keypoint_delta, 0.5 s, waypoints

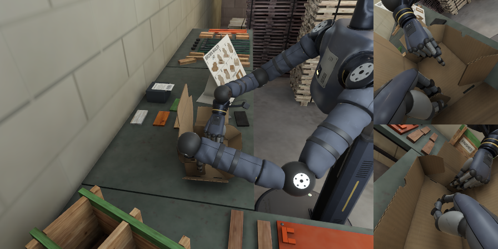R 103 684 801, -2 100 -4, -36 -5 -93, 0, tips 33 78 95, 23 99 125, 6 40 64, -10 38 59, -22 37 55. L 25 663 661, -1 100 0, -21 0 -98, 0, tips 17 -38 124, 24 -52 126, 6 -49 125, -10 -43 56, -22 -41 51. Base. Camera 1528, -2 58 82, 100 4 0

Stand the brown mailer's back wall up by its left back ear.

R525403537501500511506502510t501500500i505510497m500500500r500500500l500500501 L497506500501499499501499499t499484494i497510496m499505497r500500500l501501501 B500500500
